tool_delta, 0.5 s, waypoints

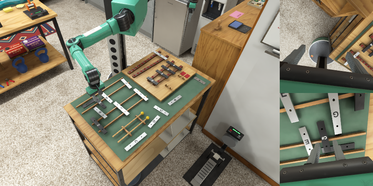R -282 973 796, -1 100 0, -73 -1 -68, 34. L 409 745 1458, 0 100 0, -33 0 -94, 110. Base. Camera 1054, 0 76 65, 100 0 0

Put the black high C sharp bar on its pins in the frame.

R511493549500482492500 L500500500
